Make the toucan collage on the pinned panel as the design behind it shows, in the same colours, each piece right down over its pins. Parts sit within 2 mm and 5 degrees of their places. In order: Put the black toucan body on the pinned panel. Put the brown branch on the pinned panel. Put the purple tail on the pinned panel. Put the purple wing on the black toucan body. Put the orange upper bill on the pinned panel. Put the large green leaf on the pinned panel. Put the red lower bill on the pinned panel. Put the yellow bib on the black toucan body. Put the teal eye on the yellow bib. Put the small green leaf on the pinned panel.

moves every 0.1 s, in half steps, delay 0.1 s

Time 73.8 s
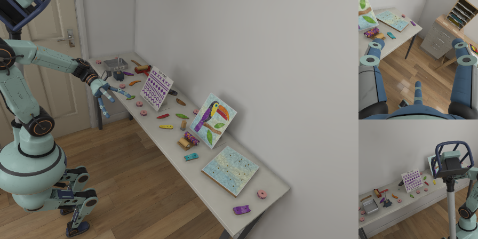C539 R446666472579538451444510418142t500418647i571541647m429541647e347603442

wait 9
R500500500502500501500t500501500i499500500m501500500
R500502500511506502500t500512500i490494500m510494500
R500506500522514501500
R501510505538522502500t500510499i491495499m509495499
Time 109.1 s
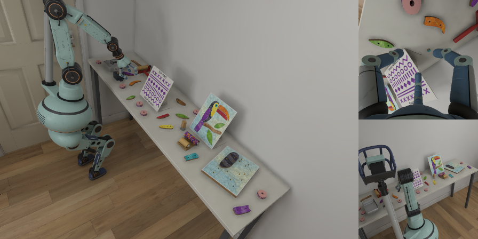C539 R439706617542589519557457570070t500457645i537522645m463521645e344602581

R502486529503500502500t500511490
R503474550506500501500t500511489i491494490m509495490
R505468570510500503500t500509493i497498497m502499497
R505466586511500504500i496497500m504498500
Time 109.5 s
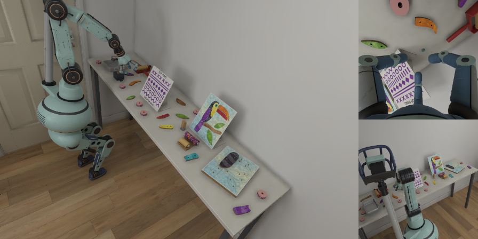C539 R440702625541588522558456569045t500469635i526515633m474515633e345602580

R505470598511500504500t500503499
R505480603513500505500t500495503i497498499m503498499
R506490605513500505500t500497501i495497498m505497498
R506502608513500505500t500503499i499500500m500499500
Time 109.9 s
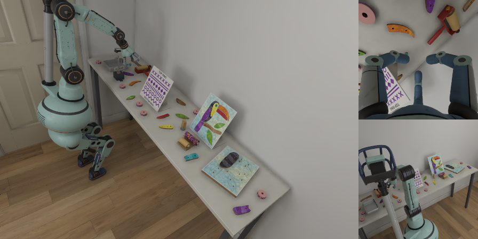C539 R440696647538588529560453564039t500470635i523513632m478513632e354602581

R506512608513502505500
R506528601511502504500
R504544595511500504500
R505556586511500504500
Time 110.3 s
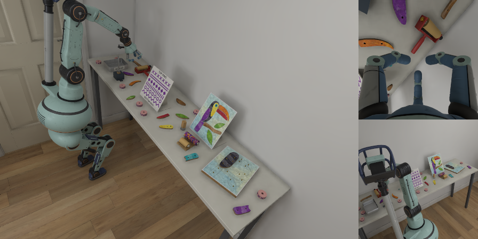C539 R441700669535587535563450560035t500474633i522513633m478512633e366603590

R504562576509502505500
R503558562
R503550546506500501500
R502534529
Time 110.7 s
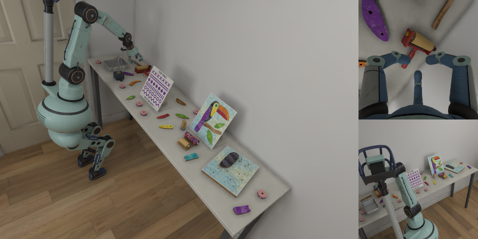C539 R442713685533586539565450557035t500474633i522513633m477512633e377608603

R501518514
R499508506
hold
hold
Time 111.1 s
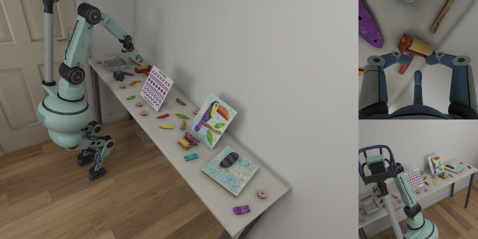C539 R442716688533585541565449556035t500474633i522513633m477512633e380611607

hold
B500502501
B501509503
B502517505
R498500503 B503524506
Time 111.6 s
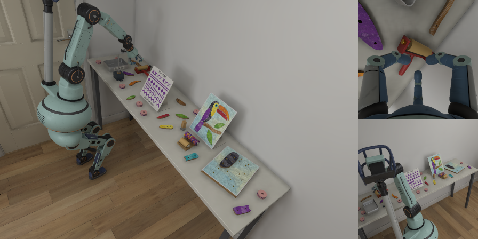C539 R440716690532585541565448556035t500474633i522513633m477512633e378611608

B504525507
B503521506
B502512504
hold
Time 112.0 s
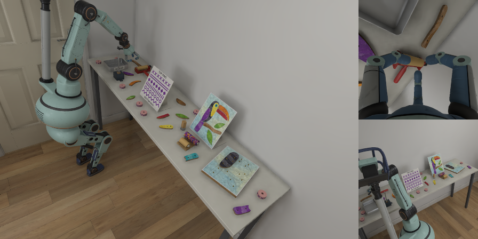C539 R432716700532585541563449558035t500474633i522513633m477512633e372611616

hold
hold
hold
hold
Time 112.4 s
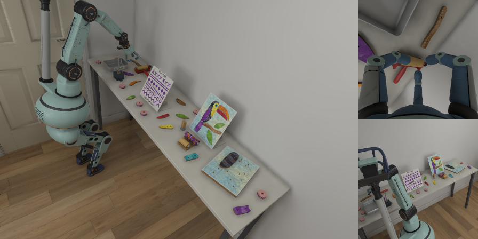C539 R432716700532585542563448558035t500474633i522513633m477512633e371611617

hold
R502504513
R503510530502500501500
R505516551505502503500
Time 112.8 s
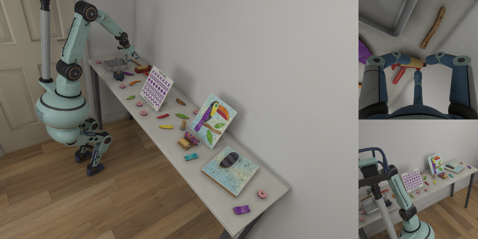C539 R432717702531585542564449558035t500474633i522513633m477512633e372611618

R508522570503504506500
R511528583492506514500
R512532586480506523500
R512534579467506529500
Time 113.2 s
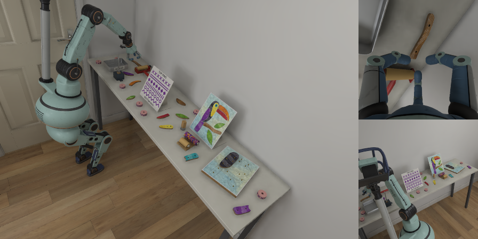C539 R433722717526589537570456557035t500474633i522513633m477512633e377618629

R510536566457506533500
R508538549459504530500
R506538534465502524500
R504528516478502515500
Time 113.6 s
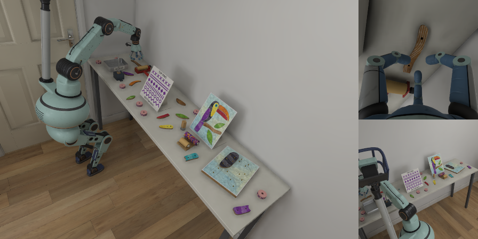C539 R434731729505600508578491562035t500474633i522513633m477512633e388641650

R501518505489502507500
R502506501
R500502500
R500500500
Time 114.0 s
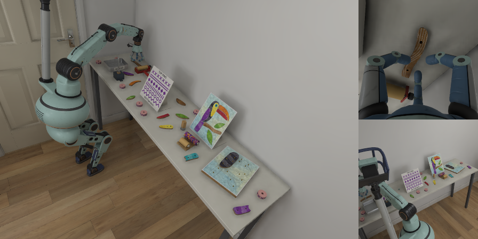C539 R435734730500600500579500562035t500474633i522513633m477512633e391654657

hold
hold
R500504500
R499508502
R497510501
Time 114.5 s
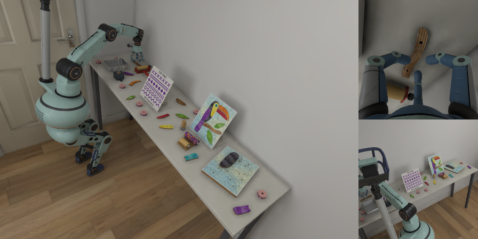C539 R434735730500600500579500562035t500474633i522513633m477512633e391654657

R498510499
R498510499500498500500
R498510499
R498508499
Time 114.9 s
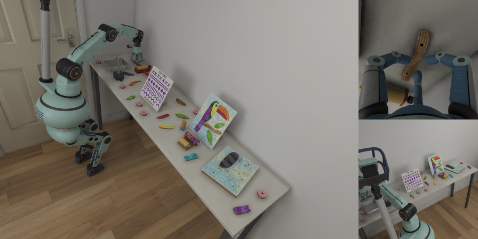C539 R434737730500600500578500562035t500474633i522513633m477512633e391654657

R500506500
R500506500
R500506500
R500506500
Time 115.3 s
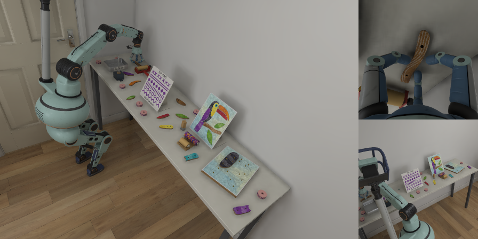C539 R434739730500600500578500562035t500474633i522513633m477512633e391655657

R500508500
R500508500
R500506500
R500506500
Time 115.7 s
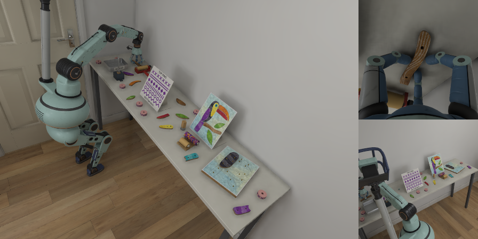C539 R434740730500600500578500562035t500474633i522513633m477512633e392655658

R500506500
R500506500
R500506500m500501500
R500500500
Ri501500500
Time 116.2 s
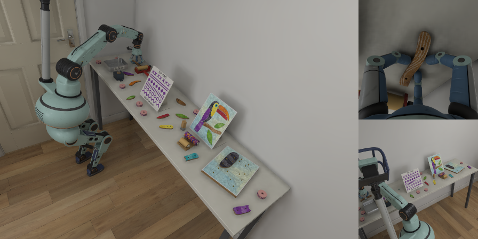C539 R434741730500600500578500562035t500475633i522513632m477512632e392656658

Rt500499500
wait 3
R500498500t500504500i497499500m503498500
Rt500505500i496498500m504497500
R500498500t500505500i496498500
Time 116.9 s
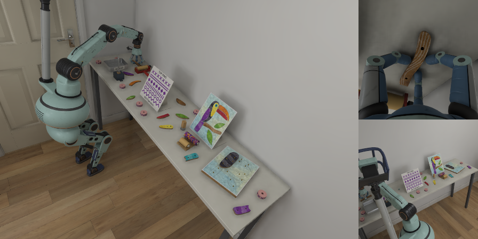C539 R434741730500600500578500562033t500476633i521512632m479512633e392655658

Rt500504500i496498500m504498500
Rt500498500i496498500m501500500
Rt500500499i498499499m502499499
Rt500502497i497497497m504497497
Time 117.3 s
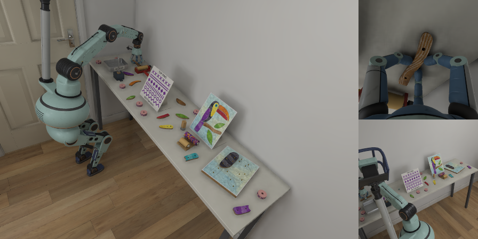C539 R434741730500600500578500562027t500477633i517511633m482511633e392655658

R500498500
R499484497504502498500t500504498m504497498
R501466491511504493500t500504499m502498499
R500446479526506483500
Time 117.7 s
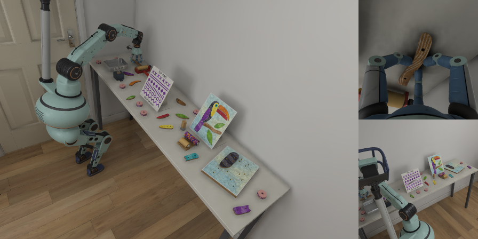C539 R434738730501600502579497562024t500478632i517510631m484510631e391654657

R501432466540512475500i498497499
R501428447552518470500
R503430432557522471500
R504436414541528482500
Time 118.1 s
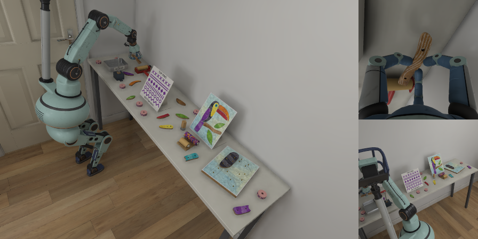C539 R435724722522592533581464547024t500479632i517510632m485510631e383628640

R507442402523534497500
R511456395512538507500
R513468391507538511500
R512476389505542515500
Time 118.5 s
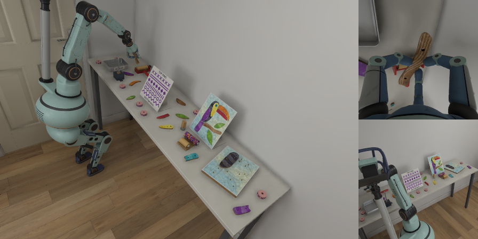C539 R438712701533585542588457517024t500479632i516510632m485510631e373612619

R513484387507544516500
R514490385508546514500i499496498m501497499
R514492385506546513500
R513494387506544513500
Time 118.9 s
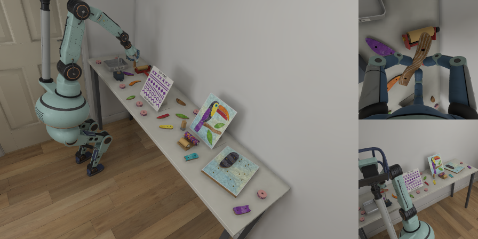C539 R441708676537586536593466484023t500479632i517510632m485510631e365606606

R513496387506546513500
R513496387506546510500
R514498385507546509500
R513498387505546507500
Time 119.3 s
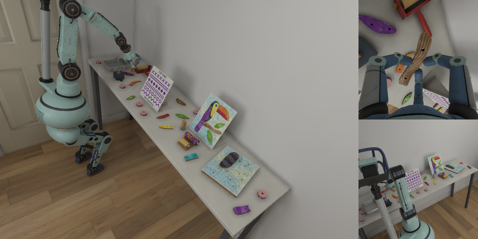C539 R444707651541587528584475452023t500479632i517510632m485510631e357603599

R515498384505544507500t500503499i499496499m500496500
R515500384503542506500
R515500384501540505500
R513500387501536503500
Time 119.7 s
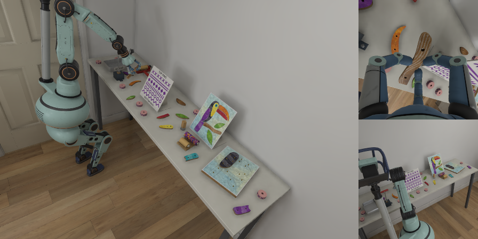C539 R447706626545588518566482427024t500478632i517510632m484509632e350602597

R514500390499532502500
R513500403497526501500
R512500421496520500500
R508500447496512500500
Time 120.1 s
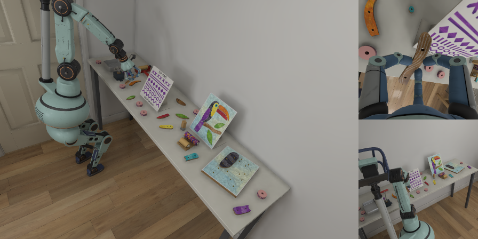C539 R449706603547588509548483414024t500478632i517509632m484509632e348602599

R505502468497506501500
R502502485
R501500494497500501500
R501500498
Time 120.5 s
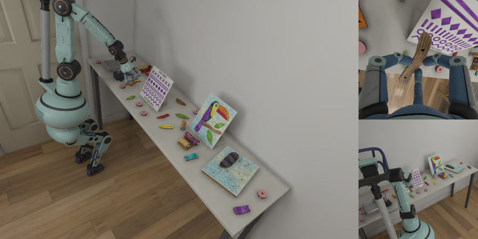C539 R450706597547588506544481412024t500478632i517509632m484509632e348603600

hold
hold
B500499500
B500497500
B499495500
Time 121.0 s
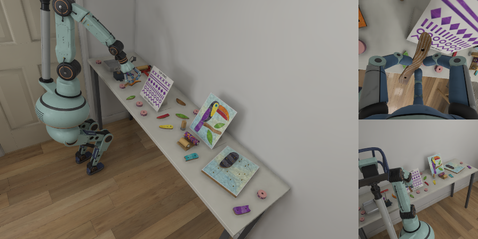C539 R450706597547588505545481413024t500478632i517509632m484509632e349603600

B498493500
B498491500
B498489500
B498487500
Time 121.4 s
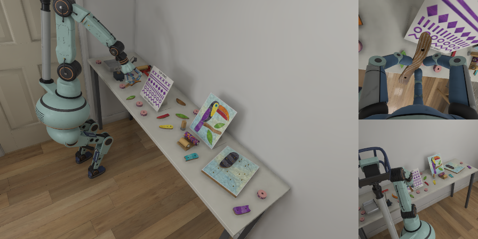C539 R452706594547588505545481413024t500478632i517509632m484509632e350603597

B497485499
B497483499
B497481500
B496479500
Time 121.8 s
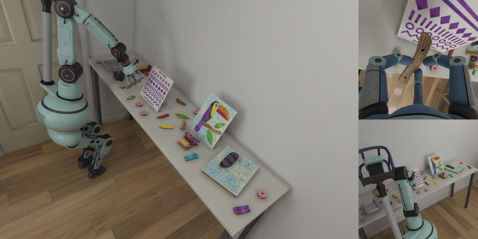C539 R456706589547588505545481413024t500478632i517509632m484509632e355603592

B496478499
B496476499
B495474500
B495472500
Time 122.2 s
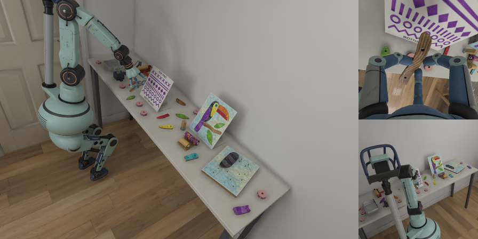C539 R462706581547588504544481413024t500478632i517509632m484509632e361603584

B495471499
B495470499
B494468499
B494467500
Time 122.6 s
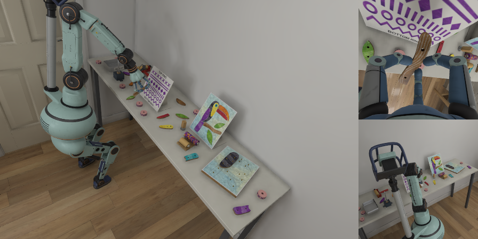C539 R470706571547588504544481412024t500478632i517509632m484509632e368603574

B494466500
B493465499
Ri499497499m501497498 B493464499
B493463499
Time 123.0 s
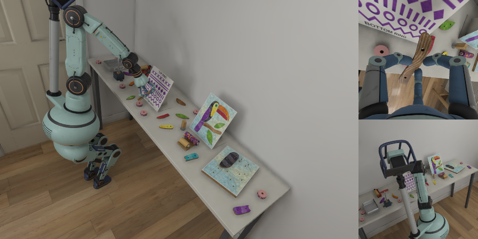C539 R479706559547588504544480412024t500478632i517509632m484509632e378603562

B493462499
B493461499
B493461500
B493460500
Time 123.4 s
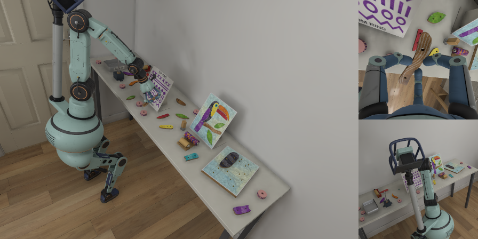C539 R490706545547588504544481412024t500478632i517510632m484509632e388603548

B493460499
B493460499
B493460499
B492459499
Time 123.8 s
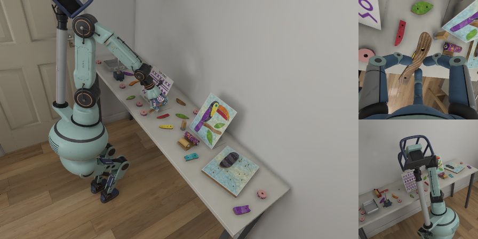C539 R501706530547588504544481412024t500478632i517510632m484509632e399603534

B492460499
B493460499
B493461499
B493462499
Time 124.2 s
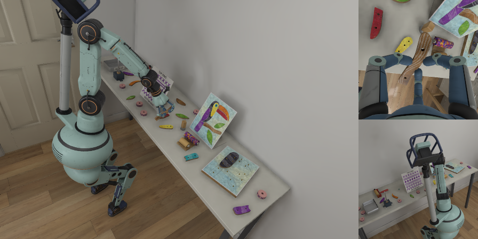C539 R511706515547588504543481412024t500478632i517510632m484509632e410603520

B493461499
B493462500
B494463500
B494464499
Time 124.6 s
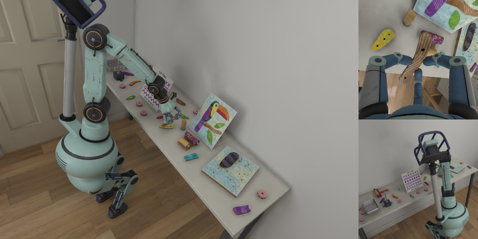C539 R522706501547588504543481412024t500478632i517510632m484509632e420603506

B493464499
B493466499
B494467499
B495468499
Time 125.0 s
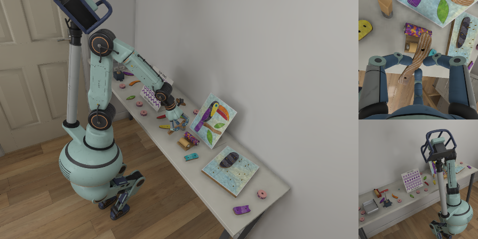C539 R531706488547588504543481412024t500478632i517510632m484509632e429603493

B495469500
B495471500
B495472500
B495474499
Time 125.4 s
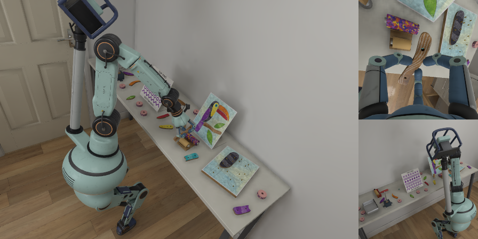C539 R540706477547588504543481412024t500478632i517510632m484509632e438603482

B495476499
B495477499
B496479500
B497481500
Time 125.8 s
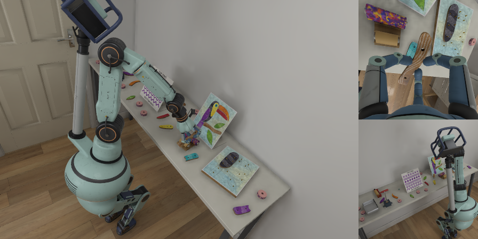C539 R546706468547588504543481412024t500478632i517510632m484509632e444603473

B497482500
B497485500
B498487500
B498489499
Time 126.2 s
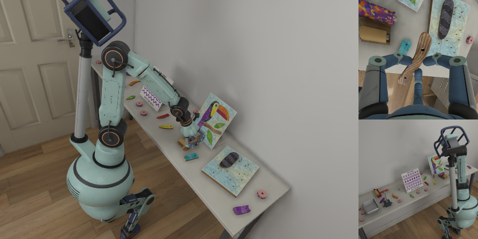C539 R551706462547588504543481412024t500478632i517510632m484509632e449603467

B498490499
B499492500
B499495500
B499497500
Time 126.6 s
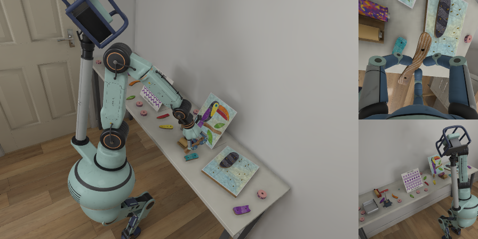C539 R553706458547588504543481412024t500478632i517510632m484509632e452603463

hold
hold
hold
hold
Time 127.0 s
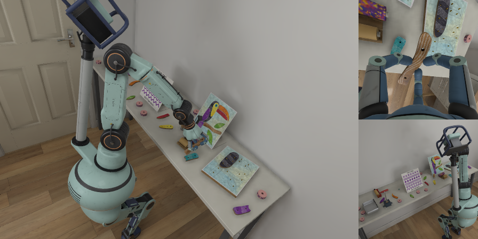C539 R554706457547588504543481412024t500478632i517510632m484509632e452603462

hold
R515504495500504500500
R533510487503510499500
R560518477508520498500
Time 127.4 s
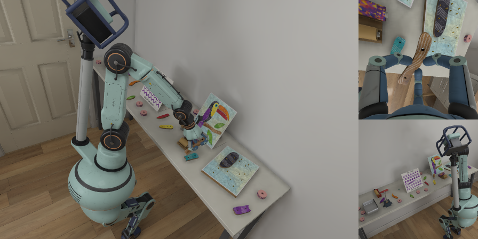C539 R555706457547588503542481411024t500478632i517510632m484509632e453603462

R580524470514532496500
R589528467519542495500
R596528463524550495500
R598530463526556495500
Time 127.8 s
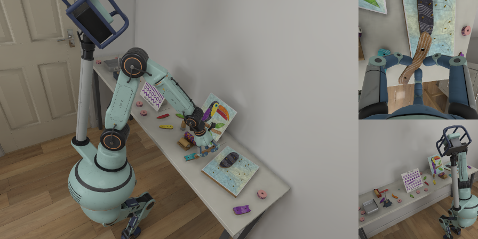C539 R571711451549587501521489403024t500478632i517510632m484509632e471605461

R597532464527556497500
R596532466526554511500
R594530467524550526500
R584532471517544542500
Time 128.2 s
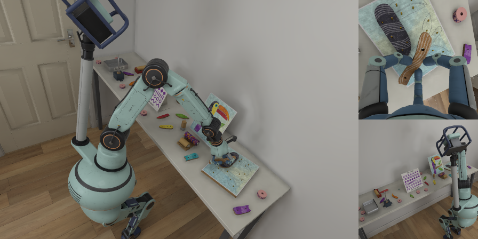C539 R592718443547588498479509403024t500478632i517510632m484509632e493613458

R573532474513536554500
R563534476508530553500
R548536482505522547500
R529530489503514534500
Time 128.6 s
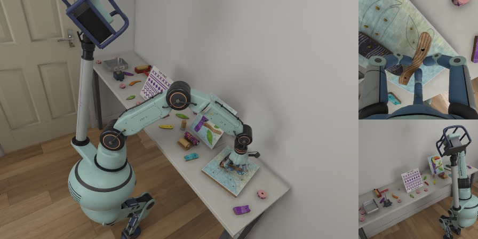C539 R607726438511599499450505414024t500478632i517510632m484509632e520634451

R512522495502506517500
R503512499501502505500
hold
R502500501500500500500
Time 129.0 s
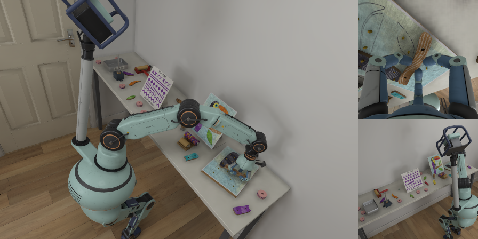C539 R610731436494600500444497417024t500478632i517510632m484509632e531649447

hold
hold
R495500497
R489500496499500497500
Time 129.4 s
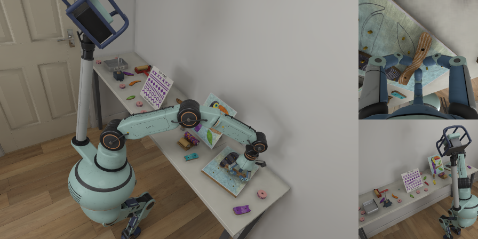C539 R611731436493600500444496417024t500478632i517510632m484509632e531649447

R487498495500500496500
R487498495
hold
R498500499
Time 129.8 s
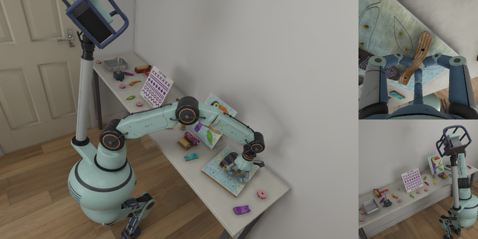C539 R608731435495600500444498417024t500478632i517510632m484509632e528645447

hold
hold
R500502500
R500504500499500497500
R498506499
